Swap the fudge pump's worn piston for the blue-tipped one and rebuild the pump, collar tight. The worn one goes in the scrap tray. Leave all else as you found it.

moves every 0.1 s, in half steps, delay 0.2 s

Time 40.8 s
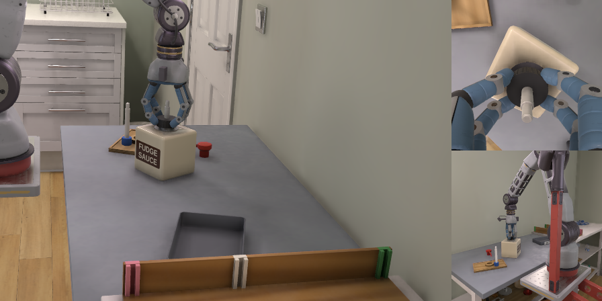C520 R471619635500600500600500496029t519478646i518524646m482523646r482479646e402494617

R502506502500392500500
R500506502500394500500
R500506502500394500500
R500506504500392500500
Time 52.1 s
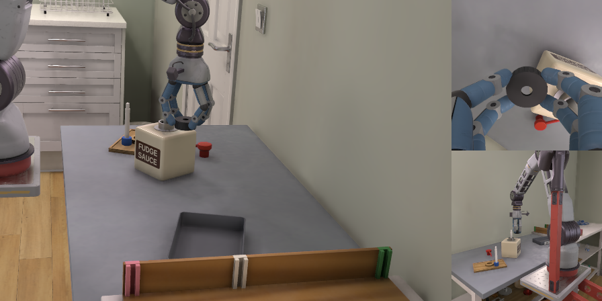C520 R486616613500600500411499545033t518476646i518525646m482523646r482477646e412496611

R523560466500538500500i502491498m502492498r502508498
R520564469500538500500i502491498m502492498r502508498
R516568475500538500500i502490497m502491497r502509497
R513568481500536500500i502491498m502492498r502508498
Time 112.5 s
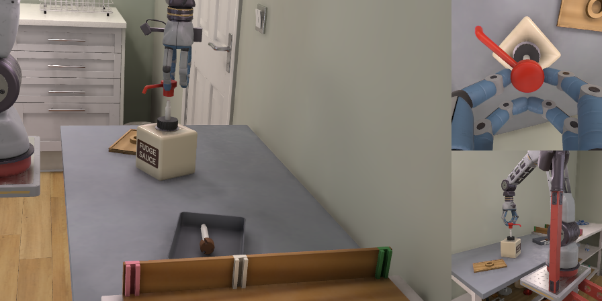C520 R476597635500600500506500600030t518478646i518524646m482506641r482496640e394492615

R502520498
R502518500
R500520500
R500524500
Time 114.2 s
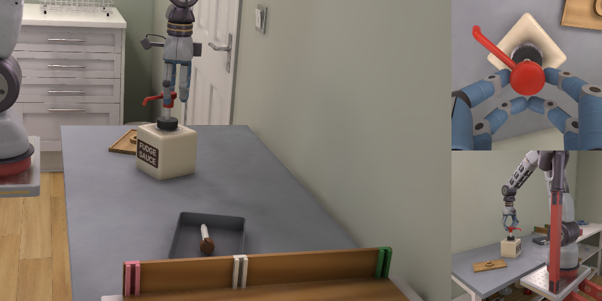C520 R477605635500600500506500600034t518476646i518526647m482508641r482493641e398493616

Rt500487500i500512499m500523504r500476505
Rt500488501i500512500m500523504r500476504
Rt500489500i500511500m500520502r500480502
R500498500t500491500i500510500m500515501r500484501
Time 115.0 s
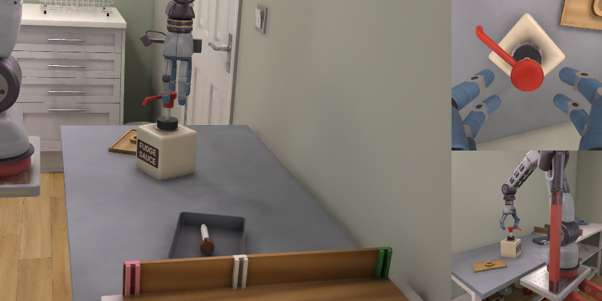C520 R477600635500600500506500600076t518454646i518546646m482543646r482456647e396492615

R498422500
R498422500
R500438500
R502460500
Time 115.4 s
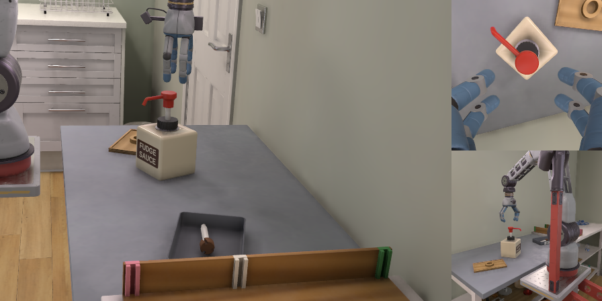C520 R477584635501600500506500600073t518455646i518545646m482544646r482456647e389491614

R500480500
hold
hold
hold
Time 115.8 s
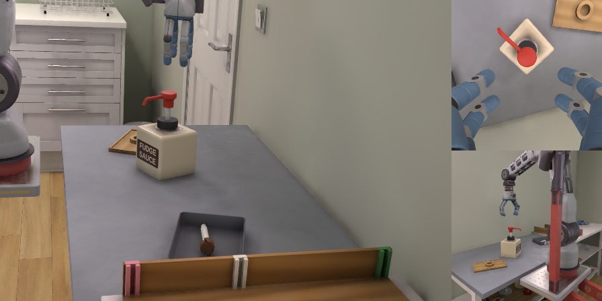C520 R477580635500600500506500600073t518455646i518545646m482544646r482456647e388491613

hold
hold
hold
hold
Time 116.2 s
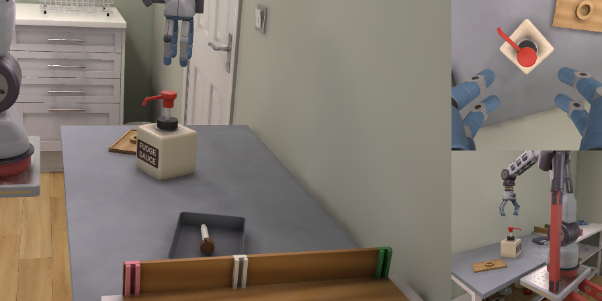C520 R477580635500600500506500600073t518455646i518545646m482544646r482456647e388491613

hold
hold
hold
hold
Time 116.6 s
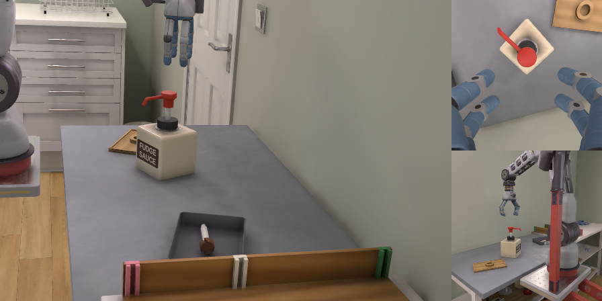C520 R477580635500600500506500600073t518455646i518545646m482544646r482456647e388491613

done
